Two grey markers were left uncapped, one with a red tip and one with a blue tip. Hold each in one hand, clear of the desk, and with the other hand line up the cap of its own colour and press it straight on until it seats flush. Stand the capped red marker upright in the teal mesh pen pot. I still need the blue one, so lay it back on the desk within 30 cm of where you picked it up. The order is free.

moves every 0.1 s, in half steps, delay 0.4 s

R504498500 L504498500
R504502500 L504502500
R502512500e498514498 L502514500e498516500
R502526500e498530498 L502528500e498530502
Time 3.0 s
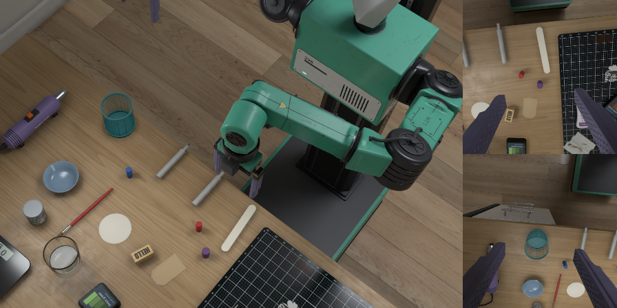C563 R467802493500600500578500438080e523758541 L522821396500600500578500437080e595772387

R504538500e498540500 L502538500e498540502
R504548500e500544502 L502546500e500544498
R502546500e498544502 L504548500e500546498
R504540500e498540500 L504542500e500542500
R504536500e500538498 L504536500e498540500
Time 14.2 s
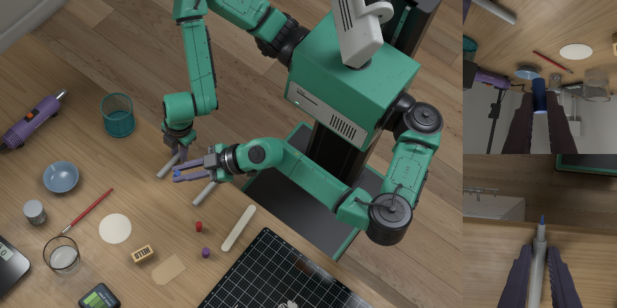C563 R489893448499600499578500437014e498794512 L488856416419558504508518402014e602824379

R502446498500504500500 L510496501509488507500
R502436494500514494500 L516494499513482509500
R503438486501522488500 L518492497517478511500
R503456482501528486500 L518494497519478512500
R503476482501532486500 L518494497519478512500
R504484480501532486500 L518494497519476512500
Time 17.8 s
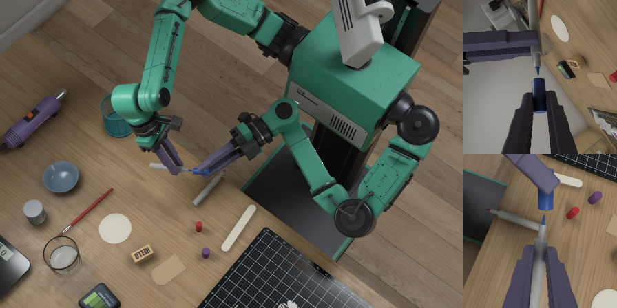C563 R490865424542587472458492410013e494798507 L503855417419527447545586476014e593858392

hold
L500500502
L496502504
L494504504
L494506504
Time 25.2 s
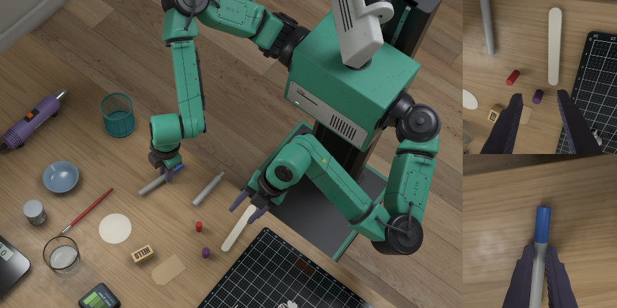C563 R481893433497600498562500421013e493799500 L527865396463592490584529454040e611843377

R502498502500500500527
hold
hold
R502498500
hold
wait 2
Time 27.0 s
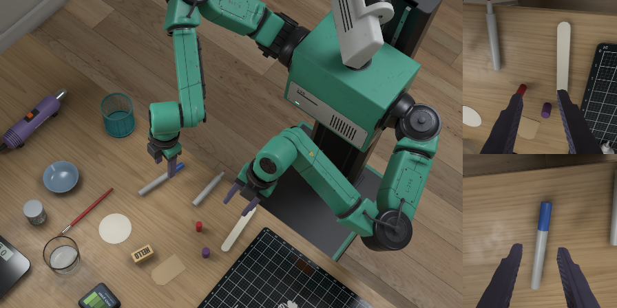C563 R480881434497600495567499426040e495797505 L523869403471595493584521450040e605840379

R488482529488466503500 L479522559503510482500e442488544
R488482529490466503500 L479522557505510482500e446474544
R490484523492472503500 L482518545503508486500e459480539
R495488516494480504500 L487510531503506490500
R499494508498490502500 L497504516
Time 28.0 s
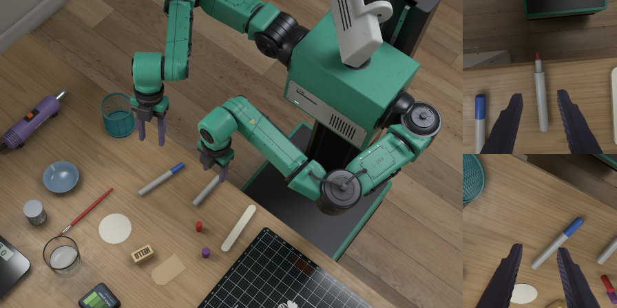C563 R473870446500597475595492469040e496822531 L512880429500600501578500438040e578832396

L502502500
L502518500
L502536500
L502548500
L502552500
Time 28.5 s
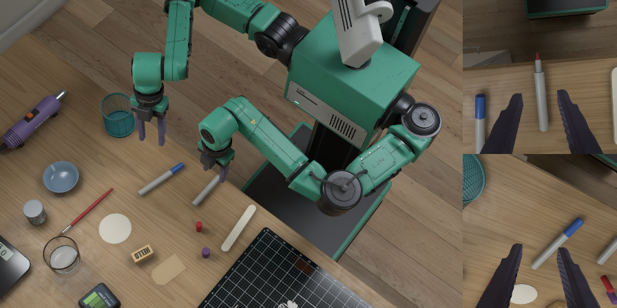C563 R473870446501597475595492469040e496822531 L512880429500600501578501438040e578832396

L502540500
L502524500
L502512500
hold
hold
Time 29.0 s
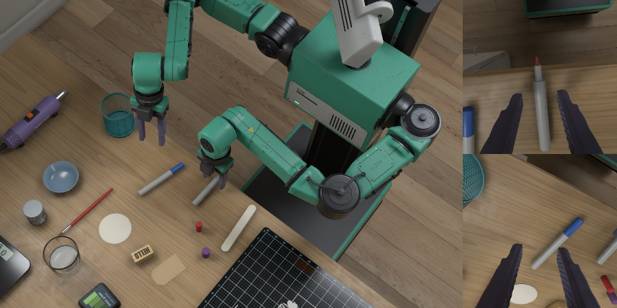C563 R473870446500597475595492469040e496822531 L512891429500600501578500438040e579836396

hold
L502498500500500500460
hold
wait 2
L504498500
hold
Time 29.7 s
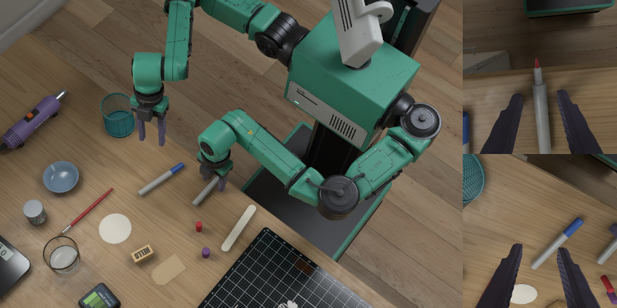C563 R473870446500597475595492469040e496822531 L512894429500600501578500438040e579838396

hold
L502498500
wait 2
R513500483498492502500 L504472498
R525502464494484502500 L507444491502496500500
R534504447490476503500 L518436471510488501500
R541506433488470503500 L530440452518482501500
R546508427488468503500 L537458439522476500500e552496452
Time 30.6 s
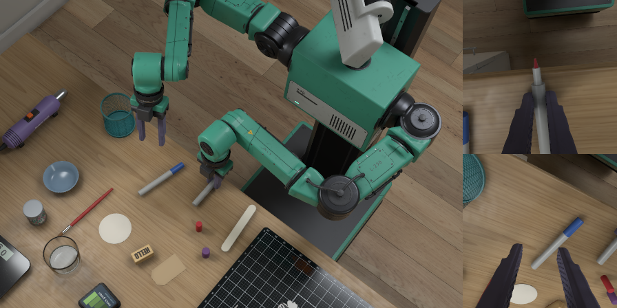C563 R473870446501597475595492470040e496822531 L512893429500600501578500438013e579838396

R546508427488468503500 L537478435524474500500e558504454
R544506429486468503500 L537486437526474500500
R544506429486466503500 L539488435526474500500
R546508429486466503500 L539486435524474500500
R546508427486468503500 L539486435524474500500
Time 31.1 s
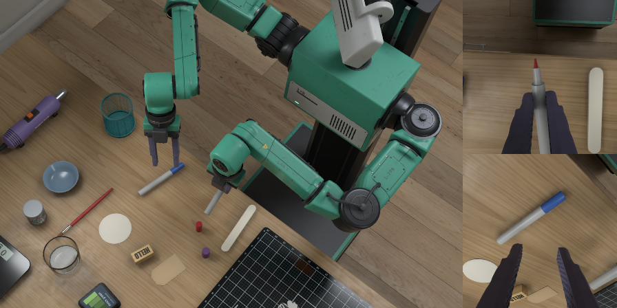C563 R483873429506594468600493496040e495807523 L518879417498599514587509452013e587835387

R546506429486468503500 L537486433524474500500
R546506431488468503500 L535486435524474500500
R536504445490474501500 L530488448520480500500
R527502462490482501500 L521492464514486501500
R514500481 L511494483506492500500
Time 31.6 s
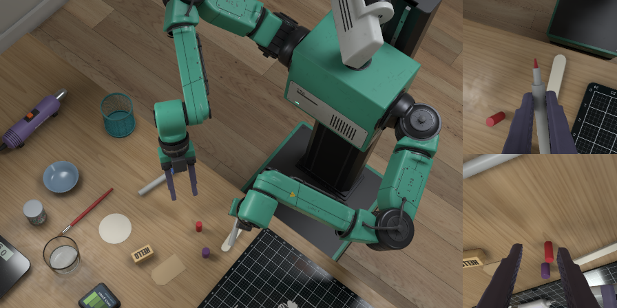C563 R495876410515590460596496527040e493801507 L528875399490593537596519479013e605838378

hold
hold
hold
R502498500500498500500
hold
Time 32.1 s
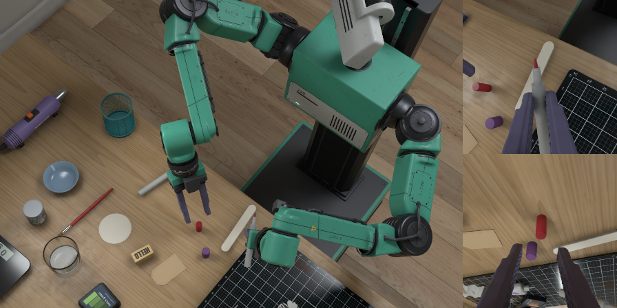C563 R502877399521588457590500543040e492801496 L534873388483587547598521495013e615840376

R504508500
R504526496
R505540492
R507550491
R507544491
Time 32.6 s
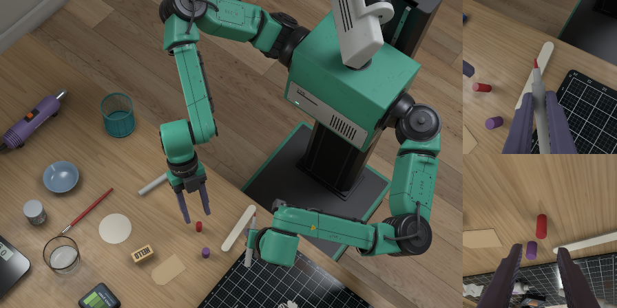C563 R502877398521588457590500544040e492801496 L534873388484587547598521495013e615840376

R504530494
R504516498
R502504500
R502500500
hold
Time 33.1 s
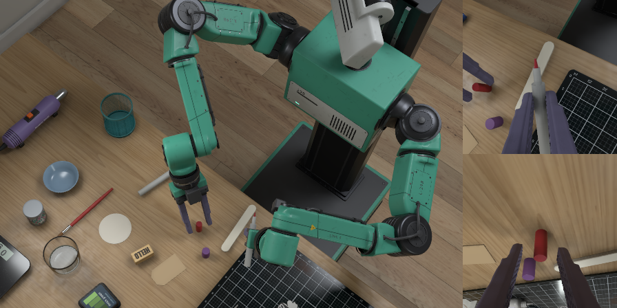C563 R503888396521588457590500544040e491803490 L534873388484587547598521495013e614840376

hold
R502498502500500500460
hold
hold
hold
hold
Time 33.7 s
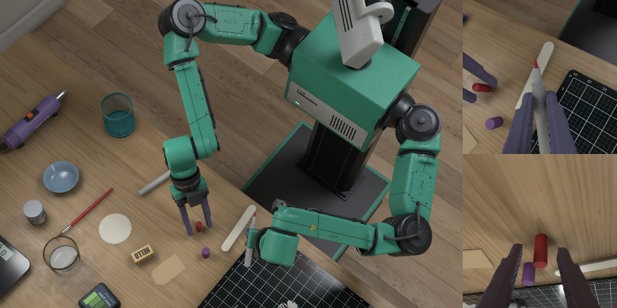C563 R504890396521588457590500544040e491804489 L534873388484587547598521495013e615840376

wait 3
R502470502500502500500 L498496506506494500500
R502440502500504500500 L491492509512486501500
R506420504498512494500 L487488511518480501500
R507412507497522488500 L483486513522476502500
R509422509495528486500 L483484515524476502500
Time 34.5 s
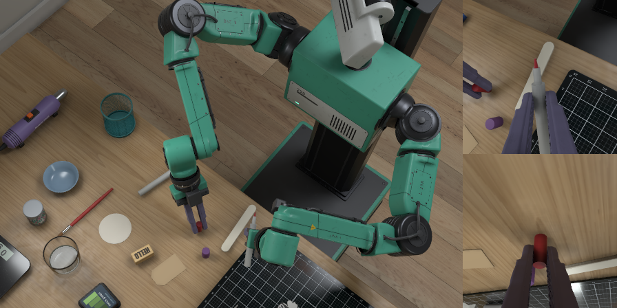C563 R504889396521588457590500543014e491804489 L534873388483587547598521496013e615840376

R509436509495532484500 L483484515524476502500
R509444509495532484500 L481484513524474502500
R509444509495532484500 L483486513524474502500
R507444509495534484500 L483484513524474502500e516506499
R507446509495532484500 L481484513524474500500
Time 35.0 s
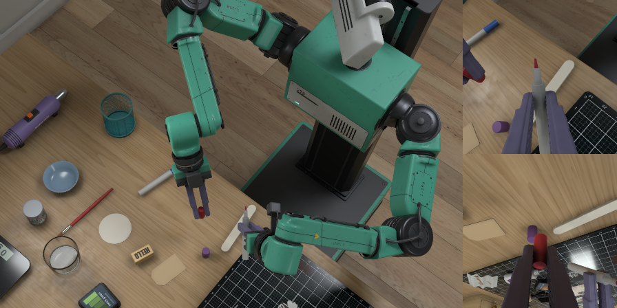C563 R505869397520584450596493526014e493798498 L529870392472576558596520520013e616842376

R509446509495532484500 L481484513524474502500
R509446511495532482500 L481484513524476502500
R507444511493532483500 L483484511524476502500
R509448509495532484500 L483484511522474502500
R514464505495530484500 L481486511522474502500
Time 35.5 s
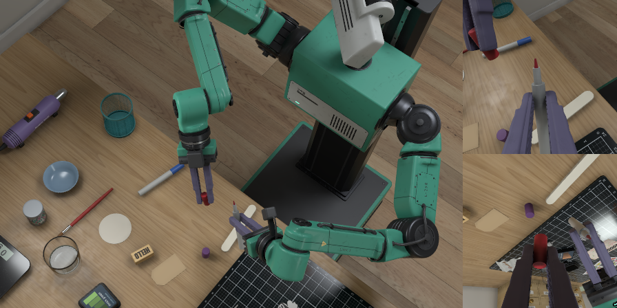C563 R507853399516579441597477496014e496794508 L523866395456562565587513547013e620844376

R516482499495528486500 L483486509524476502500
R514506495 L485488507520480502500
R512520495500504498500 L490490505514486501500
R508516497 L496494504506492500500
hold
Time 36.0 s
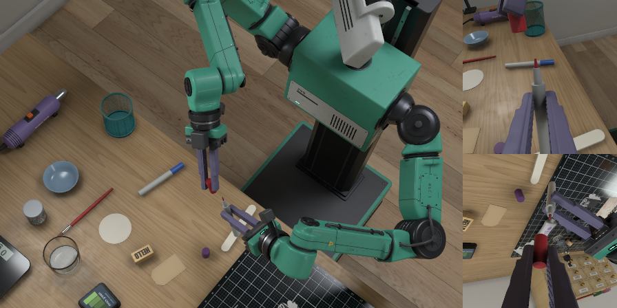C563 R509841401509574433587462469014e501791515 L518862398439546565573501568013e625848377

hold
hold
R498498502
R496500502
R498504500
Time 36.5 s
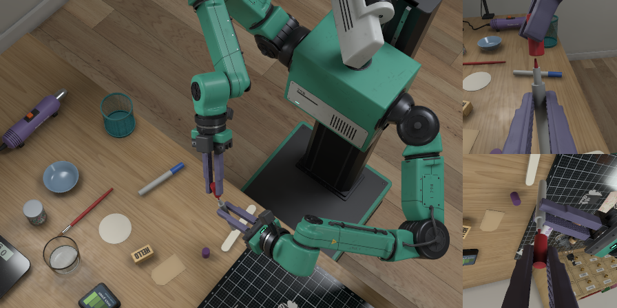C563 R511844400507574433585460465014e503788514 L516861398433540562567496574013e628850378

R502508498
R506508498
R508510499
R506510498
R506512498
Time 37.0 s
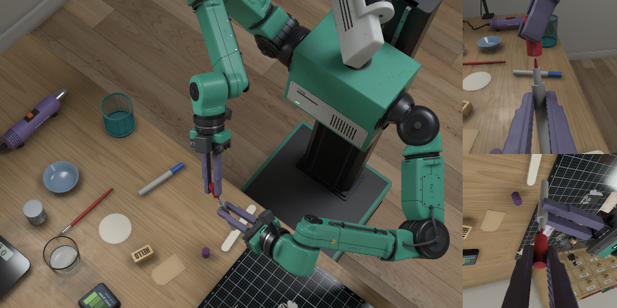C563 R511845400507574433585460465014e503788514 L516861398433541562567496574013e628850378

R506512498e509488489
R506512496e509488489
R506514496e501496488
R506514498e497500490
R504508500e496500494
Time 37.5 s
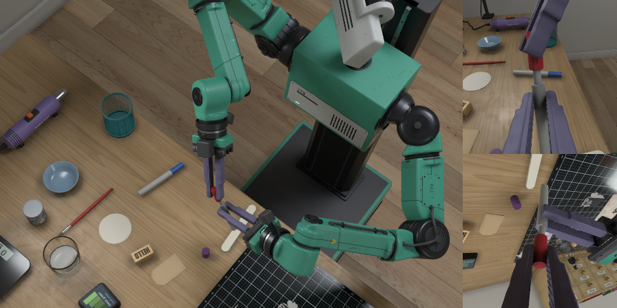C563 R512848399507574433585460465014e503787512 L516861398433541562567496574013e628850378

R502502500e498500496
Re498500498
hold
hold
R504508498e499502492
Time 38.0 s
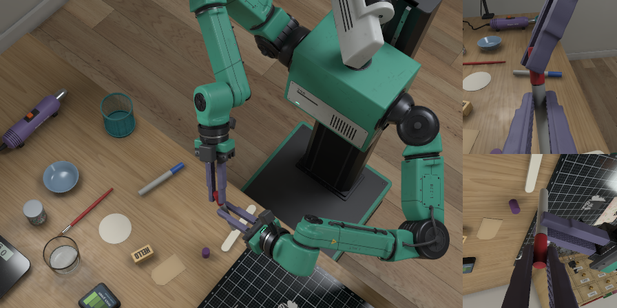C563 R513851398507574433585460465014e504785510 L516861398433541562567496574013e628850377

R508516497e497502488
R508522495e493502485
R510524495e491504483
R510524497e489508483
R510522497e489508483
R508522499
